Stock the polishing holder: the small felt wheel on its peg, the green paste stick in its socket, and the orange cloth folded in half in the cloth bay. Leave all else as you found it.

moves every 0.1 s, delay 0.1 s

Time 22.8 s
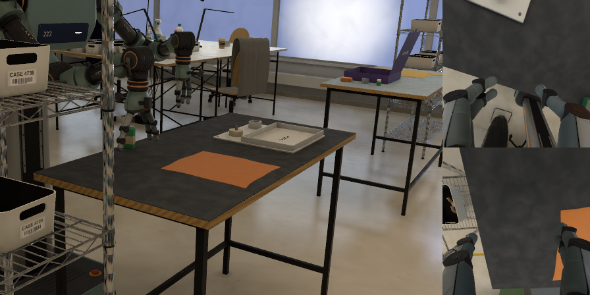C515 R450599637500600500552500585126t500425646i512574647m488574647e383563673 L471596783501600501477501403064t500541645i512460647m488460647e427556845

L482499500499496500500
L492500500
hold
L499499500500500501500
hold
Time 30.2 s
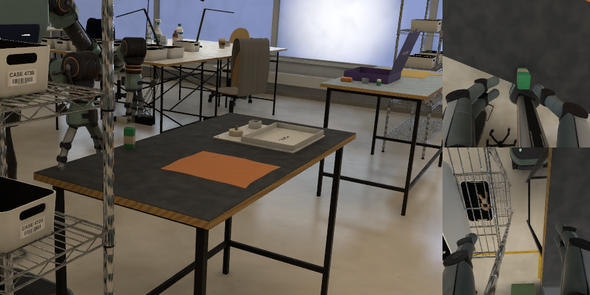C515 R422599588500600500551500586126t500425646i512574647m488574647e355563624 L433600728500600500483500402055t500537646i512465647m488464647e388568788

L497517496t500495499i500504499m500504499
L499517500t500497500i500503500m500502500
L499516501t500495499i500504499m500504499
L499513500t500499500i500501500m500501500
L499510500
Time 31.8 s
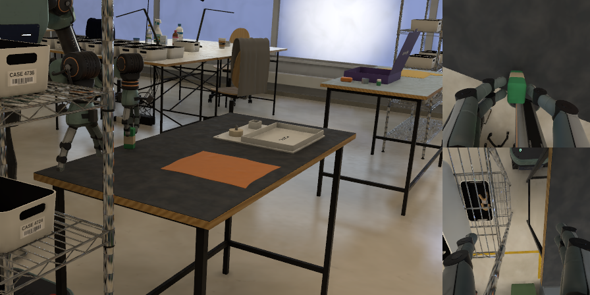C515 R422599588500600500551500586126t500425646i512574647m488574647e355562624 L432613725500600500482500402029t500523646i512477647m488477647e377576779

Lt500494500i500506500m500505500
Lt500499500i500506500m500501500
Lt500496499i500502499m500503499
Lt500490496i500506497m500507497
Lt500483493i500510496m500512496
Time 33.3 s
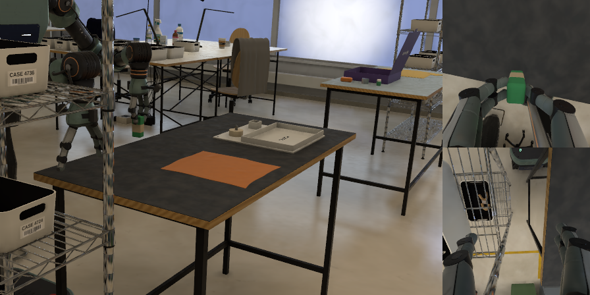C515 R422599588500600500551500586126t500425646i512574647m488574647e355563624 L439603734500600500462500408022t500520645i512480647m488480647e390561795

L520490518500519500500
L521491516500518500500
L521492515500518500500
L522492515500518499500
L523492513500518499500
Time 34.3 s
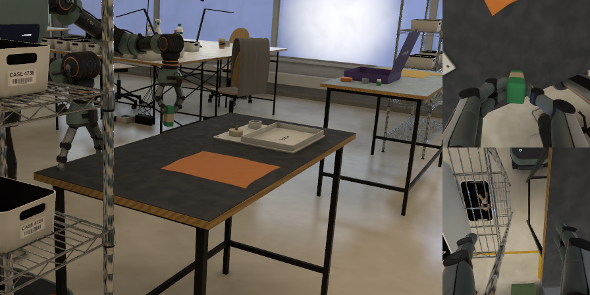C515 R422599588500600500551500586126t500425646i512574647m488574647e355563624 L465596749500600499411500454022t500520645i512480647m488480647e404543802

L526494506500519500500
L526494505501518500500
L526494504501518499500
L526495503500519499500
L526495502500519499500
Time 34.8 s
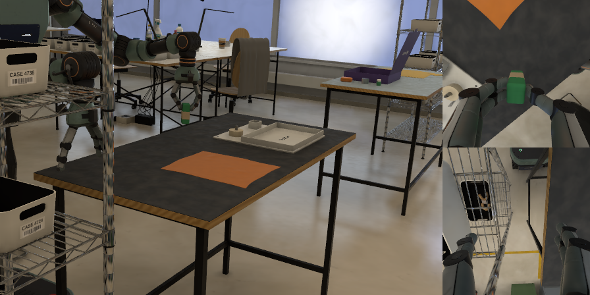C515 R422599588500600500551500586126t500425646i512574647m488574647e355563624 L479594752500600500401500483022t500520645i512480647m488480647e411550791

L526495501500519499500
L526495501501518499500
L526495500501518499500
L527496499500519499500
L527496498500519499500
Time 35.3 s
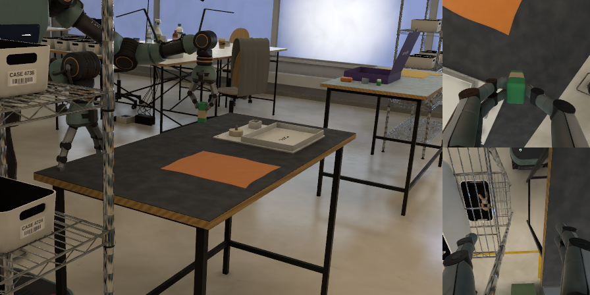C515 R422599588500600500551500586126t500425646i512574647m488574647e354563624 L496592752500600499402500522022t500520645i512480647m488480647e420552776

L527496497501518499500
L525496497501517499500
L518496497500514500500
L511497498500509500500
L504498499501504499500
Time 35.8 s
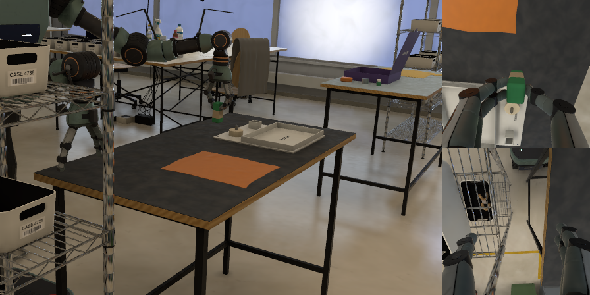C515 R422599588500600500551500586126t500425646i512574647m488574647e354563624 L509592751499600499413499549022t500520645i512480647m488480647e430545762

hold
L498497500500500499500
hold
hold
B500505500
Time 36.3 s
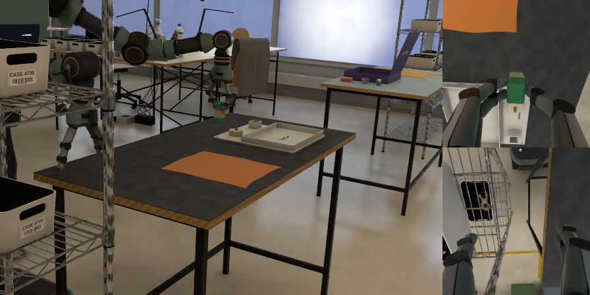C515 R422599588500600500551500586126t500425646i512574647m488574647e354563624 L510591751500600500414500551022t500520645i512480647m488480647e431544760

B500515500
B500527500
L500501504 B500538500
B499547500
B499554500
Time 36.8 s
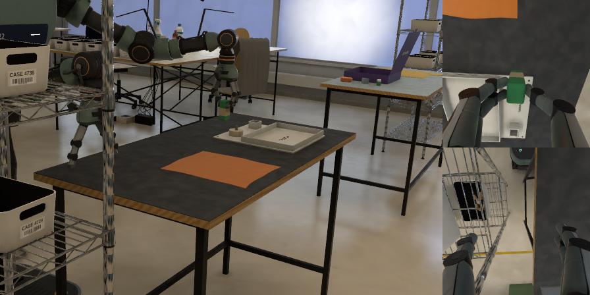C515 R428599598500600500551500586126t500425646i512574647m488574647e360563633 L516591761500600500414500551022t500520645i512480647m488480647e436544769

B499561500
B500565500
B499566499
B499566499
B499563500
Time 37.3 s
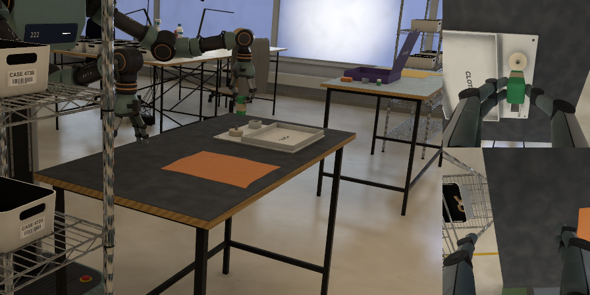C515 R446599628500600500552500586126t500425646i512574647m488574647e376563661 L534592791500600500414500551022t500520645i512480647m488480647e453544797

B500560500
B500552500
B500546500
B499537500
B499527500
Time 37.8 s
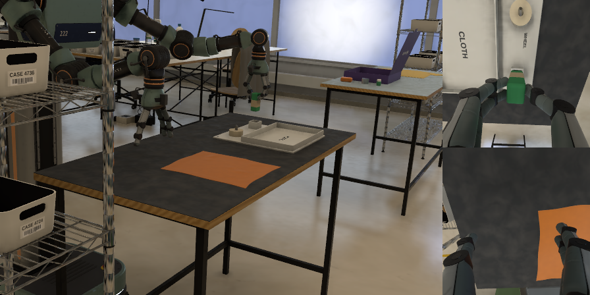C515 R461599654500600500552500586126t500425646i512574647m488574647e392563687 L549592816500600500414500551022t500520645i512480647m488480647e469544823

B500515500
hold
hold
hold
hold
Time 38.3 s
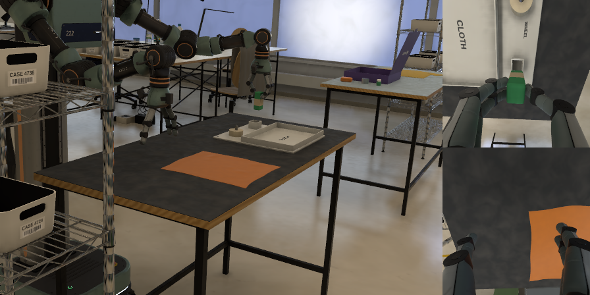C515 R463599658500600500552500586126t500425646i512574647m488574647e395563694 L551592820500600500414500551022t500520645i512480647m488480647e472545830

hold
hold
hold
hold
hold
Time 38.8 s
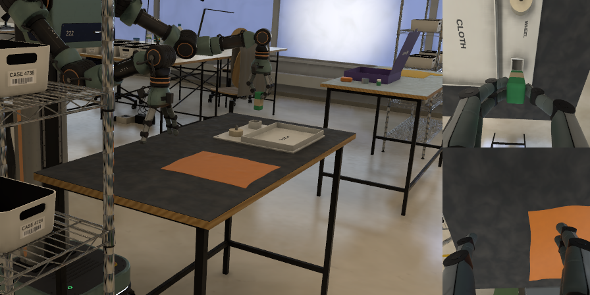C515 R464599658500600500552500586126t500425646i512574647m488574647e396563694 L551592821500600500414500551022t500520645i512480647m488480647e473544830

hold
L496503498
L494509496
L493512493500500499500
L494512493
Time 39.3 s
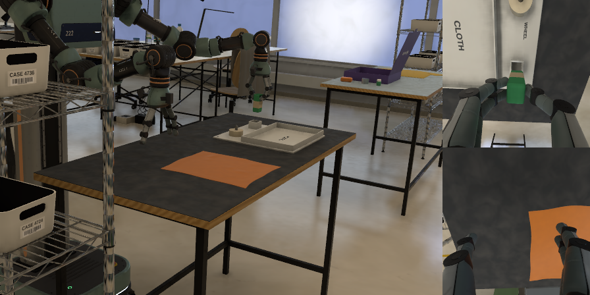C515 R463599658500600500552500586126t500425646i512574647m488574647e395563694 L550594820500600500414500551022t500520645i512480647m488480647e472546830

L494512494
L495511495
L497508497
L498506499
L498505500
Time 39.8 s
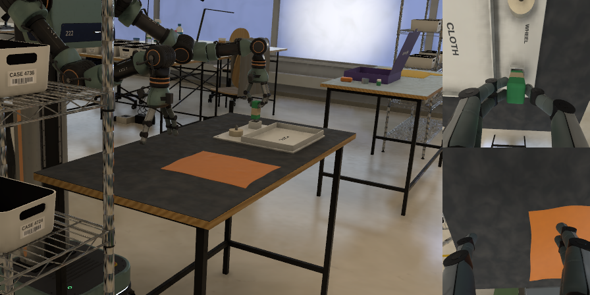C515 R463599658500600500552500586126t500425646i512574647m488574647e395563694 L549601817501600500414501551022t500520645i512480647m488480647e469550830

L498503500500500499500
L498503500
L498504500
L498507500
L498509500
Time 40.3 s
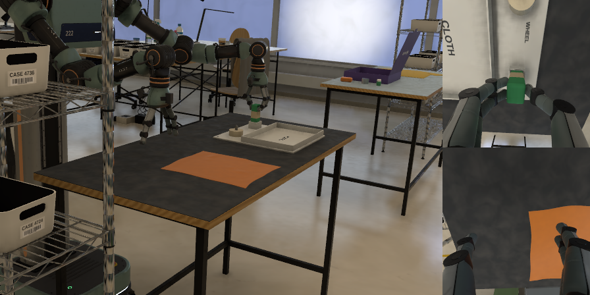C515 R463599658500600500552500586126t500425646i512574647m488574647e395563694 L549605817501600500414501551022t500520645i512480647m488480647e469551830

L498509500
L498509500
L499507499
L499504499
hold
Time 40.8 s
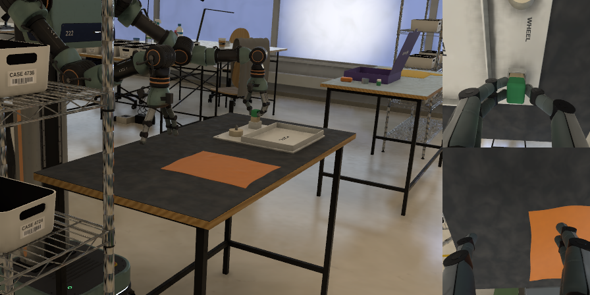C515 R463599658500600500552500586126t500425646i512574647m488574647e395563694 L549610817501600500414501551022t500520645i512480647m488480647e468551828

hold
hold
R500499501500504500500t500508500i500492500m500492500 L498498500t500492498i500507498m500507498
R502499502501509500500t500512500i500488500m500488500 Lt500501500i500501500m500501500
R504498502501514499500t500511500i500489500m500489500 Lt500501500i500498500m500498500
R505498502501518499500t500509499i500490499m500490499 Lt500502500i500497500m500497500
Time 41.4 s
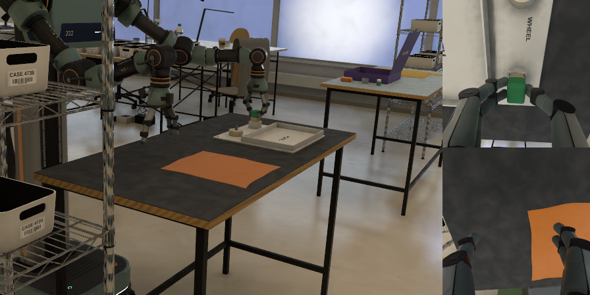C515 R464599659500600500557500582118t500432646i512567647m488567647e396562694 L549611817502600500414501551024t500521646i512480647m488480647e468551828

R506499503501519499500t500507500i500489500m500489500 Lt500503500i500496500m500496500
R506499504501519499500t500506500i500489500m500489500 Lt500508500i500492500m500492500
R506499504501519499500t500506500i500488500m500488500 Lt500516500i500485500m500485500
R506498504501519499500t500507500i500489500m500489500 L498497500t500516500i500484500m500484500
R506498504501519499500t500507500i500489500m500489500 L498486500
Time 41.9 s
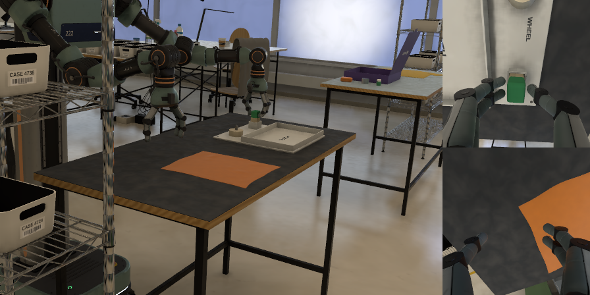C515 R468599660501600502581498558090t500443646i512551647m488551647e398560694 L549610817502600500414502551040t500529646i512472647m488472647e468551828

R505498504501519499500t500508500i500495500m500495500 L497475497
R505498503501519499500t500508500i500496500m500496500 L491473481
R505498503502519499500t500509500 L484478463
R506498503502519499500t500501500i500496500m500496500 L480486452
R506499503501520499500t500511499i500487498m500487498 L479491448
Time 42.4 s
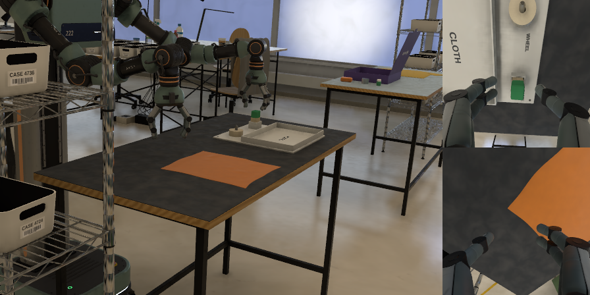C515 R471598662503600503596496529071t500453646i512542647m488542647e400559695 L547602812502600500414502551063t500541646i512460647m488460647e467553827

R505498504501519499500t500503500i500499500m500499500 L479494448499500501500
R505498505501519499500t500512498i500494499m500494499 L479496449498500500500
R505498505501519499500t500498500i500506501m500506501 L478497448498500500500
R505498505501519499500 L478497447498500500500
R505498504501519499500 L479496447
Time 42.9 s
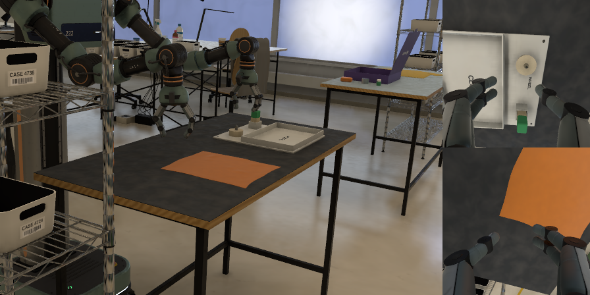C515 R476598665506600503599494489054t500464645i512535646m488535646e401557696 L534598781502600498414503551063t500541646i512460647m488460647e462560813

R505498504501519500500 L479497448498500500500
R505498504501518500500 L479497448
R505498504501517499500 L479498449498500500500
R503498504501513499500 L479498449
R501498503501508499500 L479498449499500500500
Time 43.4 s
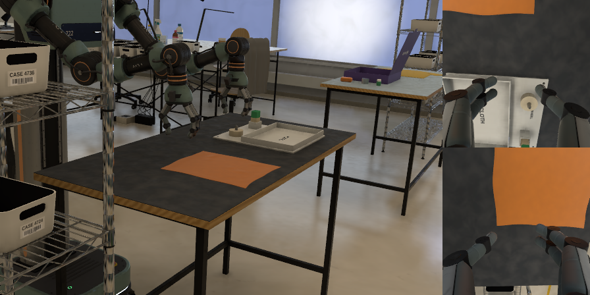C515 R479597667508600503589494455063t500459645i512539647m488539647e403556697 L523597753502600495414504551063t500541646i512460647m488460647e455563793

R500498501500504499500 L479498448498501500500
R499499500 L479498448
R499499500500500500500 L480499450
L481499452498500499500
L485499464
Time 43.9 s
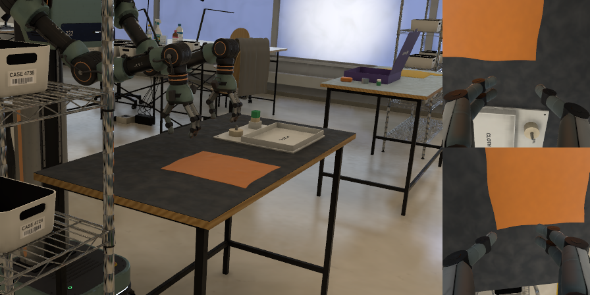C515 R480597667509600502585493448063t500459645i512539647m488539647e403556698 L513597728501600493415505552063t500541646i512460647m488460647e448558774

L490498477
L495499490
hold
hold
hold
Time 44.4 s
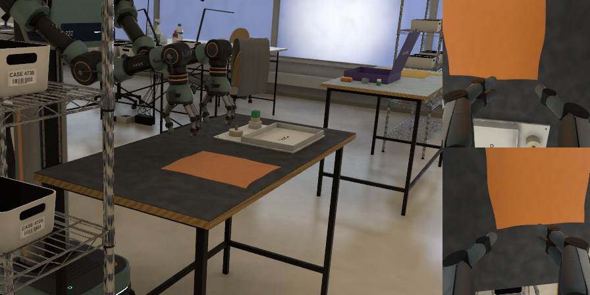C515 R480597667509600503586494449063t500459645i512539647m488539647e403556698 L508597713502600492415506552063t500541646i512460647m488460647e445555767

hold
hold
R498499501
L499499502
hold
R499498501
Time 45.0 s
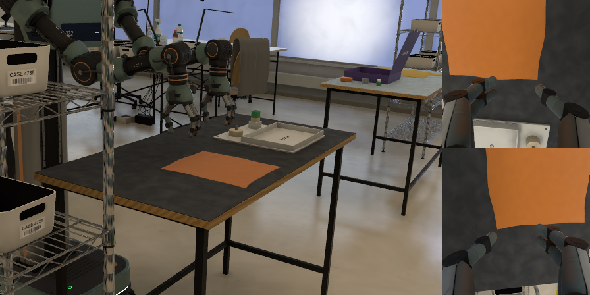C515 R480597667509600503586494449063t500459645i512539647m488539647e403556698 L508597713502600491415506552063t500541646i512460647m488460647e445555767

hold
hold
R499501501 L499501501
R499508501e501507498 L499508501e502507500
R498517501e501516498 L498517501e502516500
R499522500e501520498 L499522501e502520500
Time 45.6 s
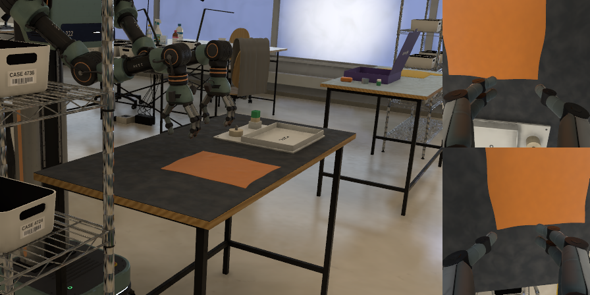C515 R480598667509600503586493449063t500459645i512539647m488539647e403557698 L508598714502600491415506552063t500541646i512460647m488460647e445557767

R499521500e501519498 L499521500e502519500
R499518501e502518498 L499518500e503518500
R499510501e502513498 L499510501e503513499
L499502501
hold
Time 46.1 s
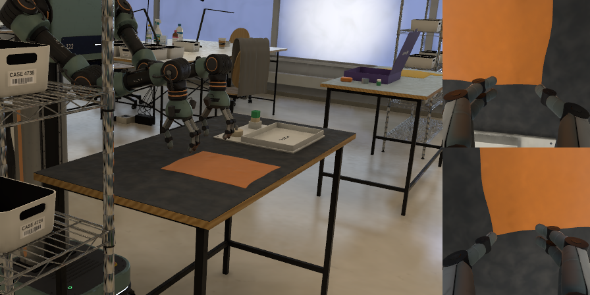C515 R480609668509600503586494449063t500459645i512539647m488539647e403568698 L508609713502600491415506552063t500541646i512460647m488460647e445568767

hold
hold
hold
R502512497499500501500 L503513497
R505525495 L506525493
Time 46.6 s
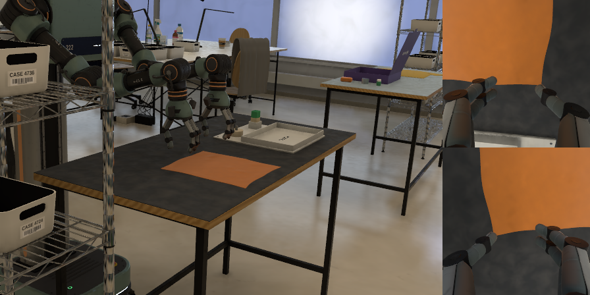C515 R480610667509600503586494449063t500459645i512539647m488539647e403568698 L508610713502600491415506552063t500541646i512460647m488460647e445568767

R506530494498501501500 L507529493
R505528495498501501500 L506527495501500500500
R502521498 L503521498
R500512500 L500512500
R498507501 L498507501
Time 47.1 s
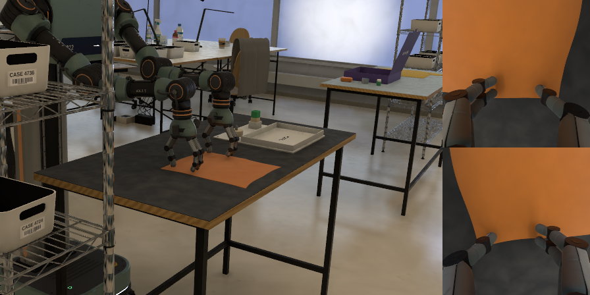C515 R483624665507600500585494448063t500459645i512539647m488539647e405565695 L511624710501600493415505552063t500541646i512460647m488460647e449564767

R498504501500500500500 L498505501
R499504501 Lt500501500
L499505500
Lt500502500
hold
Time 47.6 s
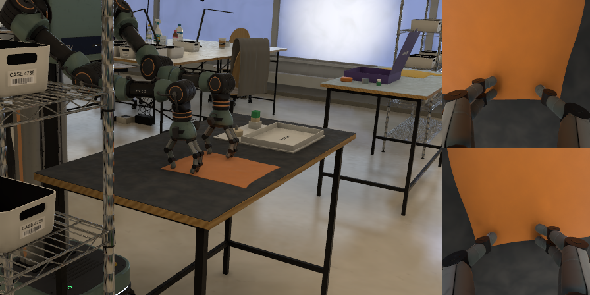C515 R483625665506600500585495448063t500459645i512539647m488539647e405564694 L511625710502600493415505552063t500540645i512460647m488460647e450562767

R498504501 L497504501
R494503504501500498500 L493504504498500500500
R488503507503500498500 L488503508497500501500
R481504512505500497500 L481503513496500502500
R475503515506499496500t500494502 L476503516495500502500t500505501
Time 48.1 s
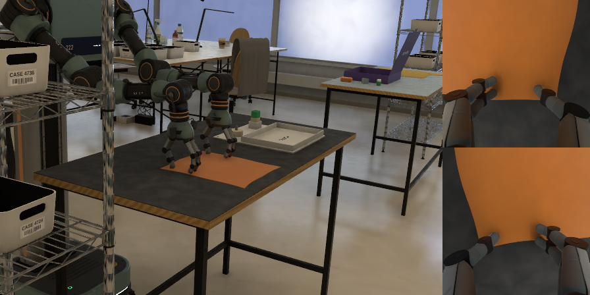C515 R481625666508600503585495448058t500464645i512539647m488539647e403567696 L509625712500600490415505552060t500538645i512460647m488460647e448566768

R471503517506499496500t500492502 L473503519494500503500t500506501
R472504517506500496500t500490502 L474503518494500504500t500508501
R473504517507500496500t500489501 L475503518494501504500t500509501
R476504515507499497500t500488501 L477503516495501503500t500509501
R481505512505499498500t500487501 L482503513496501502500t500509501
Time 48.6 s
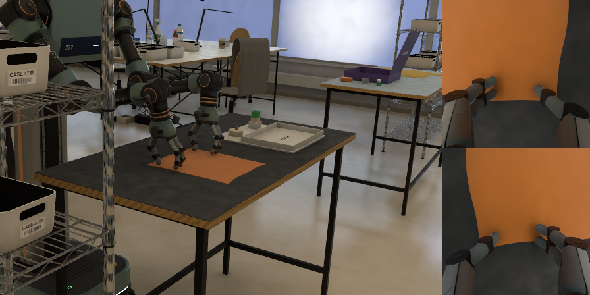C515 R468625674516598515585494448058t500464645i512539647m488539647e390581702 L497625720494598479414506551061t500538645i512460647m488460647e436580777

R486503509503499499500t500487501 L487502509497500502500t500510501
R491497506t500486501 L492496506
R497490502t500487500 L497489502
R508484497499501501500t500494500 L507484494502500499500t500501500
R519483492497501503500t500505500 L516483487505500499500t500496500
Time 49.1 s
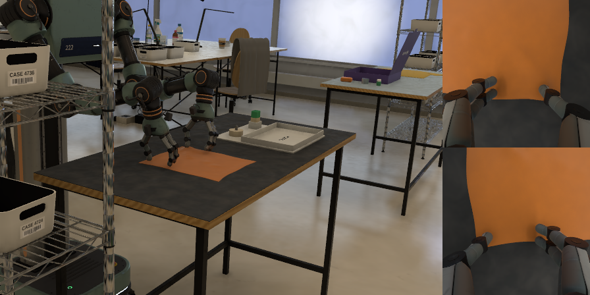C515 R464623677517597519586495449071t500451646i512539647m488539647e386584704 L493623723492597476414506551069t500547646i512460647m488460647e432584780

R529488488494500506500t500508500 L523487481508500499500t500494500
R535490486492500508500t500508500 L528490478511500498500
R533493487490500510500 L527494479513500496500
R526495490488500509500 L521496483514500494500
R513497495491500505500 L510497492509500495500
